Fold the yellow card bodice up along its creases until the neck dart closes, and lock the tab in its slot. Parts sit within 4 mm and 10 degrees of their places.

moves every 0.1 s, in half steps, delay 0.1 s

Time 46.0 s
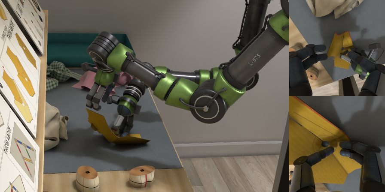C524 R490702612477594475535531588011t500485630i512514630m488514631e595648642 L474667601482598504538503593047t500533629i512468631m488470630e554634550

Lm500498501
L500498498
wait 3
L497498485
L495496470499500504500
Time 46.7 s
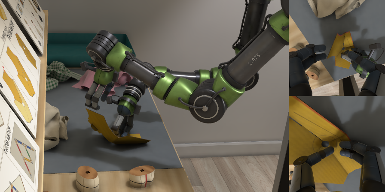C524 R490702612477594475535531588011t500485630i512514630m488514631e595648642 L474666600482598504537503593048t500533629i512468631m488469630e554634550

R502508499 L500494449500500510500
L509494436502500517500
R502506499 L519494429503500521500
R502502499 L528494429504500526500
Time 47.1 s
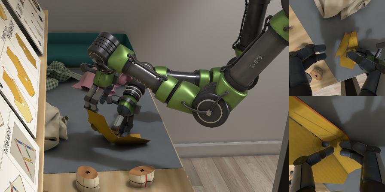C524 R490702612478594475535531588011t500485630i512514630m488514631e595648642 L474665591475597504537505593048t500533629i512468631m488469630e560638545

R502498499500500502500 L534492430502500527500
R502492499502500500500m500505502 L539492431502500527500
R500484498504500499500m500504501 L543490434502500527500
R499474496505500497500m500502500 L547490435502500525500
